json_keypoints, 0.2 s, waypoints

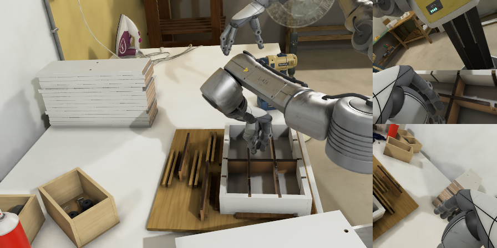R 463 -370 268, 0 0 -100, 100 0 0, 104, tips 9 -10 133, 25 112 135, 7 113 135, -11 113 131. L 530 -18 111, 0 1 -100, 87 49 0, 9, tips 17 -38 134, 25 -63 136, 7 -63 135, -11 -63 131. Base. Camera 789 760 676, -8 -86 -51, -99 15 -9
{"right": {"points": [462.7, -370.6, 388.1, 400.8, -370.4, 268.1, 524.5, -370.3, 268.1], "thumb": [8.8, -10.0, 133.1], "index": [24.9, 112.2, 134.9], "middle": [6.5, 112.7, 135.3], "ring": [-11.4, 113.1, 131.3]}, "left": {"points": [529.8, -19.5, 230.9, 542.2, -11.4, 111.0, 517.3, -25.5, 110.9], "thumb": [16.5, -38.2, 134.0], "index": [24.9, -62.7, 135.5], "middle": [6.8, -63.2, 135.1], "ring": [-11.3, -63.4, 131.4]}, "base": [0.0, 0.0, 0.000]}

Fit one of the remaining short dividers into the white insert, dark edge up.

{"right": {"points": [462.8, -370.8, 388.6, 400.8, -370.6, 268.6, 524.5, -370.5, 268.5]}, "left": {"points": [553.7, -13.2, 231.0, 562.9, -1.8, 111.1, 544.6, -24.0, 111.0], "thumb": [16.9, -38.3, 134.2], "index": [24.9, -62.8, 135.5], "middle": [6.8, -62.4, 135.0], "ring": [-11.3, -62.6, 131.4]}}
